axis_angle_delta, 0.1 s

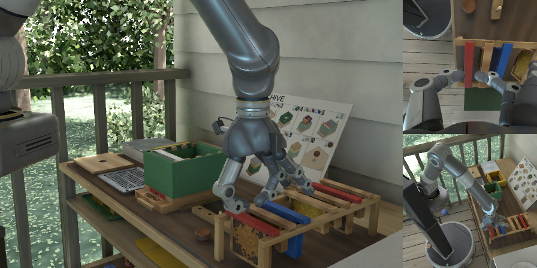R 173 -482 138, 3 -2 -100, 81 -59 3, 18, tips 0 -22 158, 30 124 157, 0 20 160, -30 125 157. Base. Camera -542 -611 445, 93 30 -23, 30 -95 0

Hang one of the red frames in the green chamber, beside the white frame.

position: -0.1 0.0 -1.2; rotation: -0.93 -0.36 -0.13 0.3; thumb: 0.0 -0.1 0.0; index: 0.0 0.0 0.0; middle: 0.0 0.0 0.0; ring: 0.0 0.0 0.0
base: 0.0 0.0 0.0
